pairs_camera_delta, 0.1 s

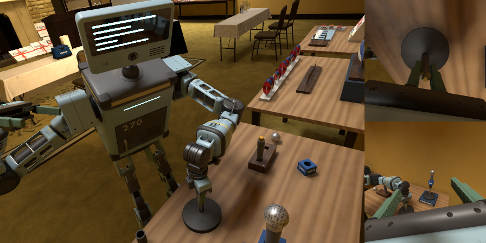R -369 -12 604, 98 9 -20, -22 26 -94, 110. L 68 285 878, 10 84 53, 38 46 -81, 20. Base. Camera 1600, -11 -84 -53

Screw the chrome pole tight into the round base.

R: position x=+0 y=+0 z=+0 | L: position x=+0 y=+0 z=+0 rotation rx=+3.1 ry=+24.4 rz=+15.4 grip=-10 | base forward=+0 left=+0 turn_left=+0.0
